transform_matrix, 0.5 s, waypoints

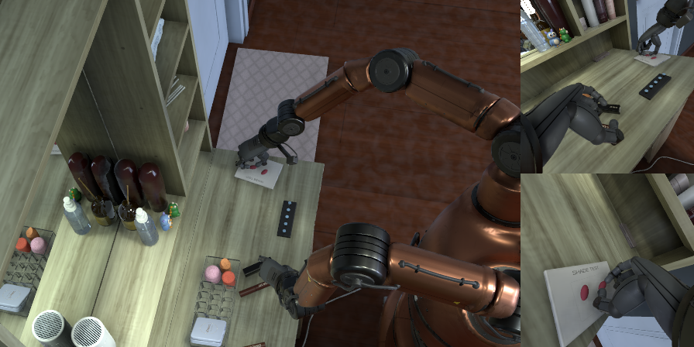R 633 -255 6, 1 0 -100, 94 34 0, 6, tips 15 25 90, 15 51 92, 5 37 56, -8 35 50. L 504 35 70, -14 -49 -86, -96 27 0, 19, tips 13 -17 90, 14 -62 91, 5 -36 62, -9 -34 56. Camera 382 684 1693, 12 -48 -87, -98 -18 -3
right matrix: -0.337 0.942 0.006 0.633 0.942 0.337 -0.002 -0.255 -0.004 0.004 -1.000 0.006; gripper: 0.006; thumb: 0.015 0.025 0.090; index: 0.015 0.051 0.092; middle: 0.005 0.037 0.056; ring: -0.008 0.035 0.050
left matrix: -0.230 -0.963 -0.138 0.504 -0.832 0.268 -0.485 0.035 0.504 0.003 -0.864 0.070; gripper: 0.019; thumb: 0.013 -0.017 0.090; index: 0.014 -0.062 0.091; middle: 0.005 -0.036 0.062; ring: -0.009 -0.034 0.056

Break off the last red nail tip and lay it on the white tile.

right matrix: -0.336 0.942 0.006 0.632 0.942 0.336 -0.002 -0.255 -0.004 0.005 -1.000 0.006; gripper: 0.016; thumb: 0.014 0.020 0.091; index: 0.014 0.059 0.091; middle: 0.005 0.037 0.060; ring: -0.008 0.034 0.054
left matrix: -0.231 -0.963 -0.138 0.504 -0.832 0.268 -0.485 0.035 0.504 0.003 -0.863 0.070; index: 0.013 -0.062 0.091; ring: -0.009 -0.034 0.055
